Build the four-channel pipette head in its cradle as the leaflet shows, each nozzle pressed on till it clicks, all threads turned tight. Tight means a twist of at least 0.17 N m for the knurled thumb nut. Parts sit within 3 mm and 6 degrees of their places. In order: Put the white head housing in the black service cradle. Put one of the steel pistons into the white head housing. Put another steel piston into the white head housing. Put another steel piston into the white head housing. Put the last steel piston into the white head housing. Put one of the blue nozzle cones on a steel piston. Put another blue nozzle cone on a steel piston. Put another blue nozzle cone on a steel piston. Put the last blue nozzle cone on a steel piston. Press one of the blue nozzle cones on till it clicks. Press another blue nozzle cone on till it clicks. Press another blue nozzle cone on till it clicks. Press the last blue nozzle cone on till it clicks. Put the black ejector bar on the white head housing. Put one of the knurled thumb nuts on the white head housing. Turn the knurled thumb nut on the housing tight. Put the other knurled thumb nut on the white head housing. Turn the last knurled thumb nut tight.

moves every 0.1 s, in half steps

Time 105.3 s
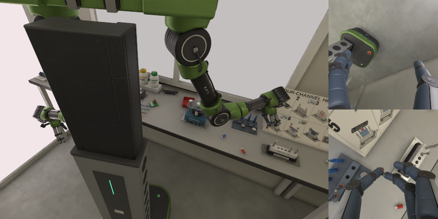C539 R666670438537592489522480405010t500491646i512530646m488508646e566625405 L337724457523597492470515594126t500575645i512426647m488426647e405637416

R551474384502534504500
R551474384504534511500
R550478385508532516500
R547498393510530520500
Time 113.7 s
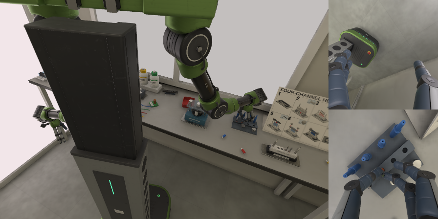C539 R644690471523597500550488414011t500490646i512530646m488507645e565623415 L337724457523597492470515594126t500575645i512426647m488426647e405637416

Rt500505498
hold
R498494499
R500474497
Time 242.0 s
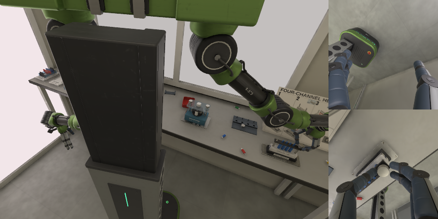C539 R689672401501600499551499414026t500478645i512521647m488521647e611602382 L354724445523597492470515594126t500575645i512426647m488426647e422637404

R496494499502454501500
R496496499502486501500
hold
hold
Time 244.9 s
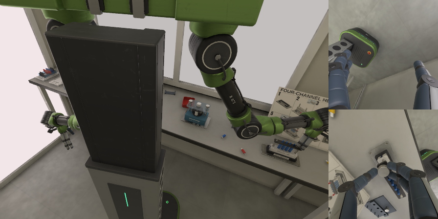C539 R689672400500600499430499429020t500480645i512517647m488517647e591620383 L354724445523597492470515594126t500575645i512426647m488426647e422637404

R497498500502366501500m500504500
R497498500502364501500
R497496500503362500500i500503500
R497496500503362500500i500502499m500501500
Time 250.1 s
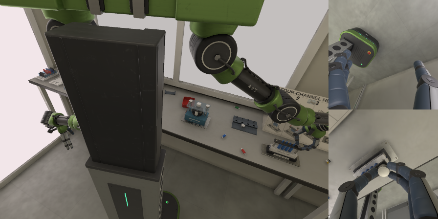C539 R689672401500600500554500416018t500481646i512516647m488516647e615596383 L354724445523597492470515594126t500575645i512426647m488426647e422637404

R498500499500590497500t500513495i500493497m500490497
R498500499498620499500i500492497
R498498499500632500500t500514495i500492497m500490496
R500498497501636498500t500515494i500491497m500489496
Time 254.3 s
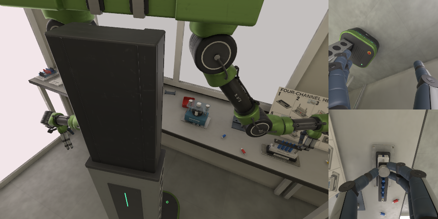C539 R689672400499600499459499409015t500483644i512515646m488515646e596617382 L354724445523597492470515594126t500575645i512426647m488426647e422637404

R501498498501626498500
R500498500502590497500
hold
hold
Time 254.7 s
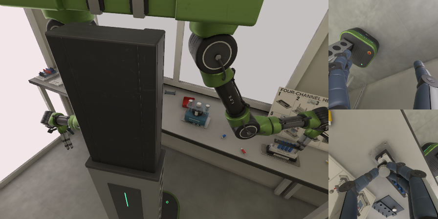C539 R689672401500600500415500447015t500483644i512515646m488516646e589622384 L354724445523597492470515594126t500575645i512426647m488426647e422637404

hold
hold
R500496497500498500500t500511496i500492497m500491497
R498496499500488500500t500504499i500497499m500497499
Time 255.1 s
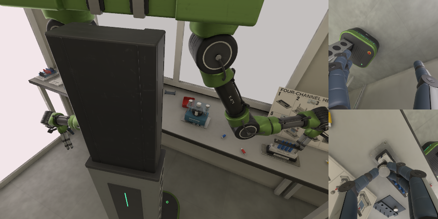C539 R689672401500600500415500447015t500483644i512516646m488516646e588622384 L354724445523597492470515594126t500575645i512426647m488426647e422637404

R497496498499450502500t500499500i500501500m500501500
R497496498500408500500t500498500i500502500m500502500
R497496498500378500500t500497500i500503500m500503500
R497498500503366500500
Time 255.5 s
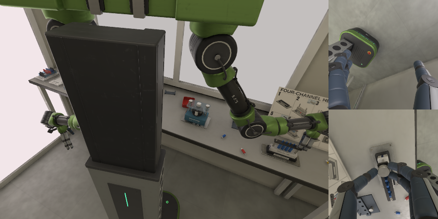C539 R689672401500600499454499411021t500480645i512518646m488518646e593619382 L354724445523597492470515594126t500575645i512426647m488426647e422637404

R498498499503362500500m500502500
R498498499502362501500
R498496499500364500500
R496494499502372501500
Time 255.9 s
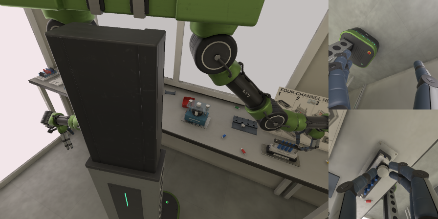C539 R689672400500600499534499406024t500479645i512519646m488520647e608606382 L354724445523597492470515594126t500575645i512426647m488426647e422637404

R494494501502410501500t500500499
R494494501502452501500
Ri500501500m500501500
Rt500500501i500502500
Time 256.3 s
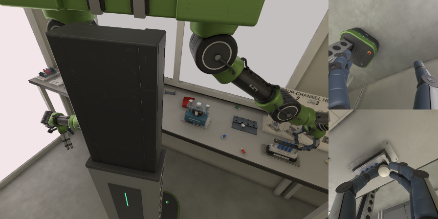C539 R689672401500600500561500421024t500479644i512520646m488520647e616596383 L354724445523597492470515594126t500575645i512426647m488426647e422637404

Rt500499501
R498498499500502500500t500501501i500496500m500496500
R498500499500504500500t500503501m500495500
Rt500504500m500495500
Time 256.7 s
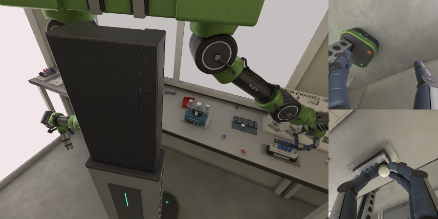C539 R689672401500600500560500420020t500480646i512518646m488518647e616595383 L354724445523597492470515594126t500575645i512426647m488426647e422637404

R497500498500506500500t500505500i500495500m500499500
Rt500501500i500500501m500499500
R497498498500506500500t500506498i500496499m500495498
R497498498500514500500t500510496i500492497m500490497
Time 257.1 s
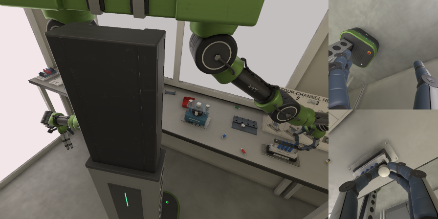C539 R689672401500600500558500418017t500482645i512517647m488517647e615596383 L354724445523597492470515594126t500575645i512426647m488426647e422637404

R500500497501550498500t500511495i500491496
R500500497500590497500t500511496i500491497m500490497
R498498499500620500500m500491497
R498498499500632500500t500512496i500491497m500490497
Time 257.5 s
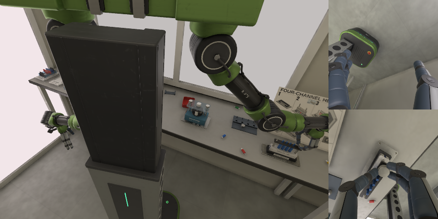C539 R689672401500600499509499400016t500483645i512515646m488515646e606607382 L354724445523597492470515594126t500575645i512426647m488426647e422637404

R500498500501634498500t500514495i500490496m500489496
R500498500501634498500t500515494i500489496m500488496
R498498499501634498500
R500498497501628498500m500488495
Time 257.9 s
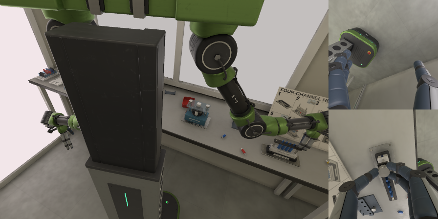C539 R689672400499600500433499425015t500483645i512515646m488515646e593619383 L354724445523597492470515594126t500575645i512426647m488426647e422637404

R500498500500590497500t500513495i500490496m500489496
R500498500500546497500t500515494i500489495m500488495
Rt500513495i500490496m500489496
Rt500510496i500492497m500492497
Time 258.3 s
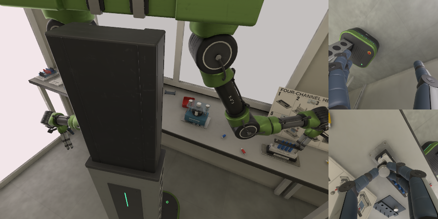C539 R689672401500600500414500448015t500483645i512515646m488516646e589622384 L354724445523597492470515594126t500575645i512426647m488426647e422637404

Rt500510497
Rt500508498i500494498m500493498
R498496499500498500500t500503499i500498499m500497499
R498496499500488500500t500499500i500501500m500501500
R497498498500450500500t500498500i500502500m500502500
R497498498500408500500t500497500i500503500m500503500
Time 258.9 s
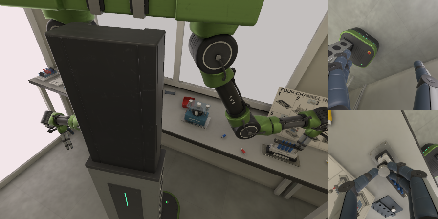C539 R689672401500600499420499441019t500481645i512517646m488517647e589622384 L354724445523597492470515594126t500575645i512426647m488426647e422637404

R497498498500376500500
R497496500502366501500m500502500
R498496499503364500500t500499499
R498496499503364500500
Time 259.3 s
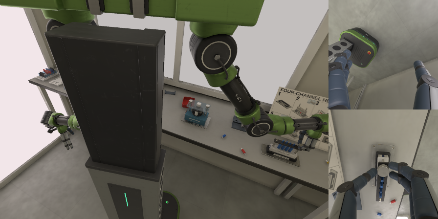C539 R689672400500600499483499401023t500479645i512519646m488519647e600614382 L354724445523597492470515594126t500575645i512426647m488426647e422637404

R498498499503362500500i500501500m500502500
R497496500502370501500t500500501
R494494501502408501500t500500501i500502500
hold
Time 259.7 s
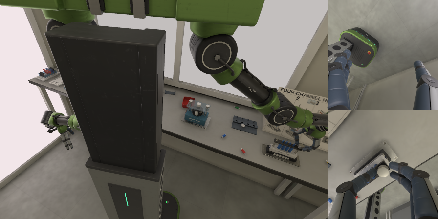C539 R689672401500600500556500417025t500478645i512520646m488521647e614597383 L354723445523597492470515594126t500575645i512426647m488426647e422637404

hold
Rt500499500
hold
Rt500504500i500496500m500495500
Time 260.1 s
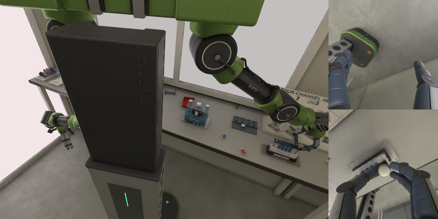C539 R689672401500600500561500420027t500478645i512521646m488521647e615596383 L354724445523597492470515594126t500575645i512426647m488426647e422637404

R498498499500502500500
R498500499500504500500t500505500i500496500m500495500
R498500499500506500500t500505500i500495500m500495500
R498498499500506500500t500499500m500499500
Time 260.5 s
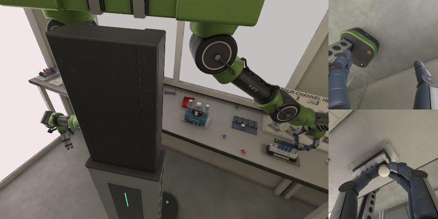C539 R689672401500600500559500419018t500482646i512518647m488517647e615596383 L354724445523597492470515594126t500575645i512426647m488426647e422637404

R498498499500506500500t500503499i500499500m500497499
R498500499500512500500t500509496i500495498m500493497
R498500499500548500500t500515494i500491496m500489496
R500500497498590499500i500490496m500489496
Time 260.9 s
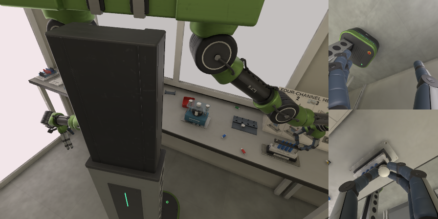C539 R689672401500600500551500414016t500483645i512516646m488516646e614599383 L354724445523597492470515594126t500575645i512426647m488426647e422637404

R500498497498620499500t500514495m500489496
R498498499501632498500t500515494i500490497m500488496
R498498499501636498500
R501498498501636498500i500490496
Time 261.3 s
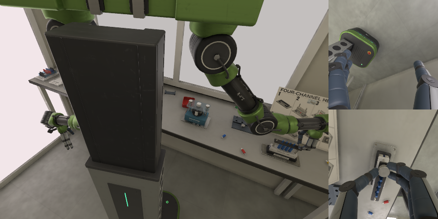C539 R689672401499600499478499402015t500483645i512516646m488515646e599614382 L354724445523597492470515594126t500575645i512426647m488426647e422637404

R501498498501634498500
R501498498501626498500
R501498498501588496500
R500498500500546497500
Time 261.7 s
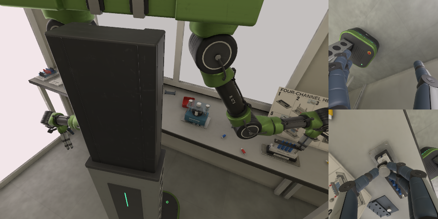C539 R689672401499600500418499443015t500484645i512516646m488516647e589622384 L354724445523597492470515594126t500575645i512426647m488426647e422637404

hold
R500498497500502500500
hold
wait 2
R498496499500498500500t500509497i500493498m500492497
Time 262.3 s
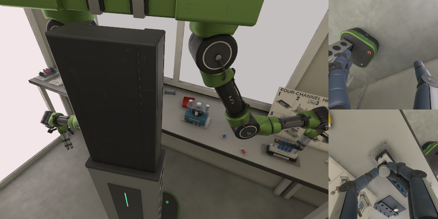C539 R690672401500600500414500448015t500484645i512516646m488516647e589622384 L354724445523597492470515594126t500575645i512426647m488426647e422637404

R498496499500488500500t500501500i500499500m500499500
R497496498500450500500t500499500i500501500m500501500
R497498498500406500500t500498500i500502500m500502500
R497498498502376501500t500497500i500503500m500503500
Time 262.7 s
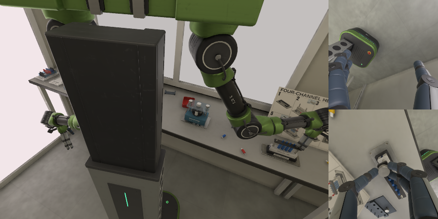C539 R689672401500600499424499435018t500482645i512517647m488517647e591621383 L354724445523597492470515594126t500575645i512426647m488426647e422637404

R497498500502366501500m500503500
R498496499503364500500
R497496500503362500500t500500499
R497496500503362500500
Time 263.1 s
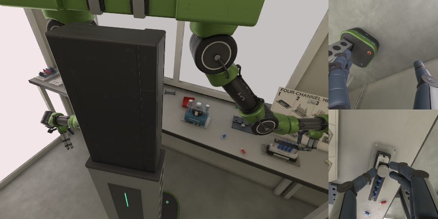C539 R689672400500600499504499400024t500479645i512520647m488520647e604610381 L354724445523597492470515594126t500575645i512426647m488426647e422637404

R496496499502370501500
R496496499502410501500
R496494499502454501500
R496496499m500501500
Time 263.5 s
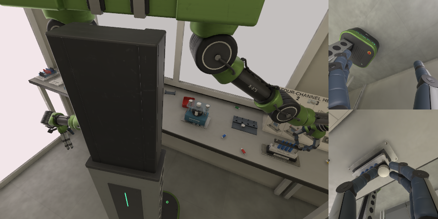C539 R689672401500600500560500420024t500479644i512520647m488520647e615596383 L354723445523597492470515594126t500575645i512426647m488426647e422637404

Rt500499501i500501500
hold
Rt500499501
Ri500501500
Rt500504500i500495500m500494500
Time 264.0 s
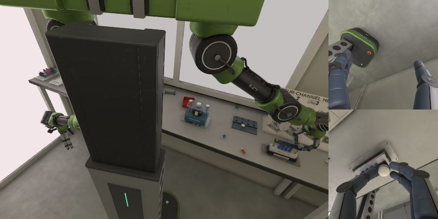C539 R689672401500600500561500420026t500478645i512521647m488521647e616596383 L354724445523597492470515594126t500575645i512426647m488426647e422637404

R497500498500502500500t500505500
R497500498500504500500t500505500i500495500m500494500
R497500498500506500500t500502500i500495500
R498498499500506500500t500503499i500497499m500496499
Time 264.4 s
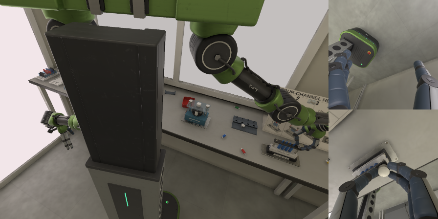C539 R689672401500600500559500419018t500481646i512517647m488517648e615596383 L354724445523597492470515594126t500575645i512426647m488426647e422637404

R498500499500506500500t500509496i500493497m500492496
R498500499498526499500t500515493i500489495m500488494
R498500499498564499500t500516493i500488495m500487495
R498498499498596499500i500489496m500488496
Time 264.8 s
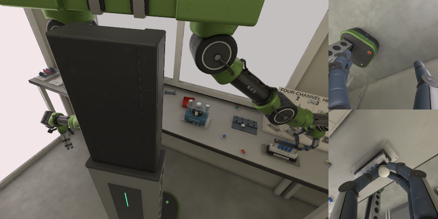C539 R689672401500600499546499411015t500483644i512515646m488515646e612600382 L354724445523597492470515594126t500575645i512426647m488426647e422637404

R498496499501614498500
R500496500501618498500
R501498498501620498500
R501498498501620498500
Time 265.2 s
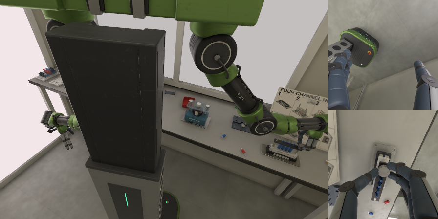C539 R689672401499600499478499402015t500483644i512515646m488515647e599614382 L354724445523597492470515594126t500575645i512426647m488426647e422637404

R500498497501620498500
R498496499501598498500
R498496499501558498500
R500498500
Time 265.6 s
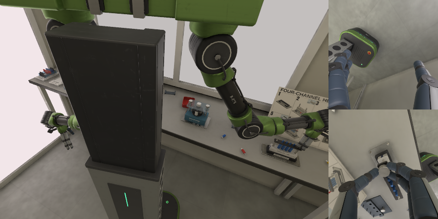C539 R689672401500600500427500432015t500483644i512515646m488515647e591621383 L354724445523597492470515594126t500575645i512426647m488426647e422637404

hold
hold
hold
R500496497t500507498i500494498m500493498
R500496497500490500500t500501500i500499500m500499500
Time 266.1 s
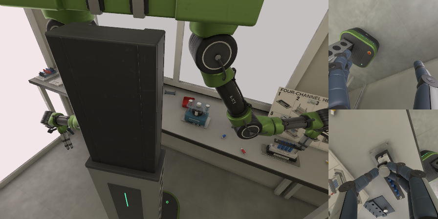C539 R689672401500600500426500433015t500483644i512516646m488515647e590621383 L354724445523597492470515594126t500575645i512426647m488426647e422637404

R497496498500456500500t500499500i500501500m500501500
R497496498500418500500t500497500i500503500m500503500
R497498498500390500500i500503500m500503500
R498498499503380500500
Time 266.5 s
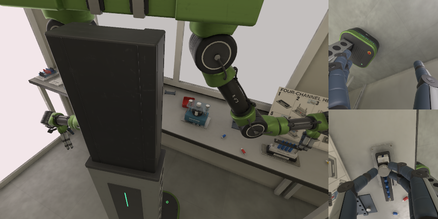C539 R689672401500600499457499410021t500480645i512518647m488518647e595617382 L354724445523597492470515594126t500575645i512426647m488426647e422637404

R497498500503378500500t500499500
R497496500502378501500
R496496499500378500500
R496496499502386501500i500501500m500502500
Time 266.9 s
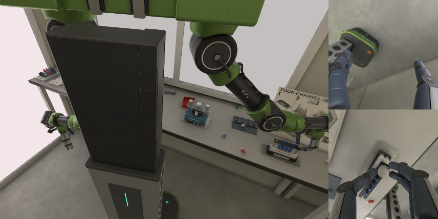C539 R689672401500600499529499404023t500479645i512520647m488519647e608605382 L354724445523597492470515594126t500575645i512426647m488426647e422637404

R496496499502420501500
Ri500501500
R496496499500488500500t500499500i500501500m500501499
hold
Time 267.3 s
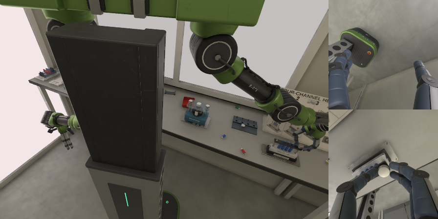C539 R689672401500600500560500420025t500479645i512521647m488521647e616596383 L354724445523597492470515594126t500575645i512426647m488426647e422637404

Ri500501500
Rt500503500i500495500m500496500
Rt500504500
R500500497500502500500i500495500m500496500
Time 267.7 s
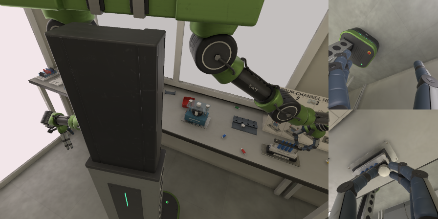C539 R689672401500600500561500420021t500480645i512518647m488519646e615596383 L354724445523597492470515594126t500575645i512426647m488426647e422637404

R498500499500504500500t500504501i500494500m500495500
R497500498t500499500i500500499m500495500
R497500498500504500500t500501500i500498499m500499500
R497502498500504500500t500514494i500488495m500490496
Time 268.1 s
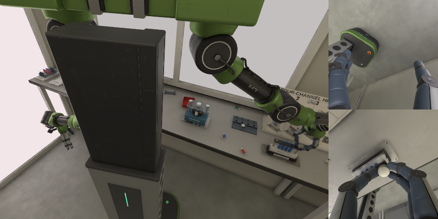C539 R689672401500600500559500419019t500480646i512517647m488516647e615596383 L354724445523597492470515594126t500575645i512426647m488426647e422637404

R498500499500506500500t500528486i500478491m500480491
R498500499500510500500t500536478i500471486m500473486
R498498499501526498500t500534479
R498498499501542498500m500473486
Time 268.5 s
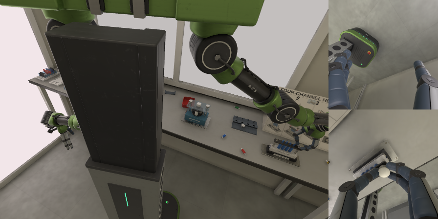C539 R689673401500600500553500415014t500484644i512514646m488515646e614598383 L354724445523597492470515594126t500575645i512426647m488426647e422637404

R498498499501556498500i500472486
R498496499500562500500
R498496499502562501500
R498498499502562501500
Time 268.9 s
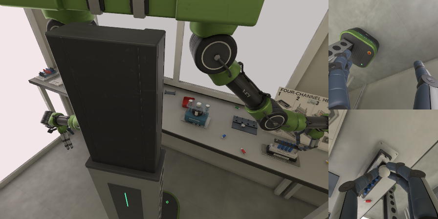C539 R689673401500600499521499402013t500484644i512514646m488515646e607607382 L354724445523597492470515594126t500575645i512426647m488426647e422637404

R498498499501562498500
R498496499501560498500
R498496499501544498500
hold
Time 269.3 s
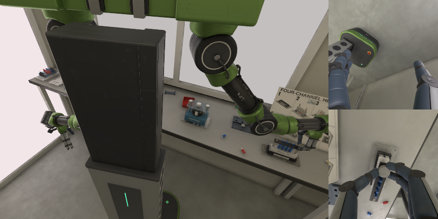C539 R689673401500600500488500401013t500484644i512514646m488515646e601613381 L354724445523597492470515594126t500575645i512426647m488426647e422637404

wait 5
R496496499
hold
hold
Rt500532481m500472485
hold
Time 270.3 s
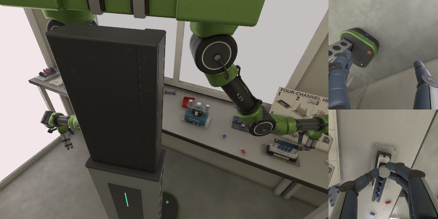C539 R689673401500600500485500401013t500484644i512514646m488515646e600614381 L354723445523597492470515594126t500575645i512426647m488426647e422637404

hold
R496496499500522500500
R496496499500538500500
R496496499500536500500
